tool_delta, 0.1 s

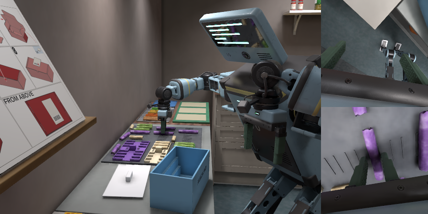R 17 484 1663, 0 100 0, 19 0 98, 29. L 271 289 791, -1 100 0, -36 0 93, 110. Base. Camera 519, 0 21 98, 100 0 0

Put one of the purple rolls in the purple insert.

R499500510500500500500 L500500500 B500500500
